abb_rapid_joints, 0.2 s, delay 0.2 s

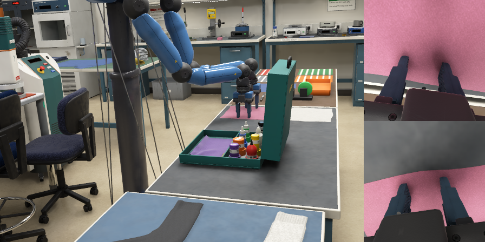R joints -39 25 65 0 -91 131, 473 103 13, 0 0 -100, -100 3 0, 45. L joints 11 8 90 0 -98 -104, 480 298 13, 0 1 -100, -100 4 0, 46. Torso joints 737. Base. Camera 870 -1914 586, -33 90 -28, 94 32 -6
T_ROB_R: MoveAbsJ [-39.1,25.4,65.4,-0.2,-91.0,130.9], vmax, fine, tool0;
T_ROB_R: g_MoveTo 44.7;
T_ROB_L: MoveAbsJ [11.5,8.2,90.1,-0.3,-98.1,-103.6], vmax, fine, tool0;
T_ROB_L: g_MoveTo 45.7;
Set_torso [736.6];
Set_base [0.0,0.0,0.0];

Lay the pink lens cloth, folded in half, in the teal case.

T_ROB_R: MoveAbsJ [-39.1,25.5,64.8,-0.2,-90.5,130.9], vmax, fine, tool0;
T_ROB_R: g_MoveTo 40.5;
T_ROB_L: MoveAbsJ [11.7,8.7,89.2,0.0,-98.2,-103.7], vmax, fine, tool0;
T_ROB_L: g_MoveTo 40.1;
Set_base [0.1,0.0,0.0];
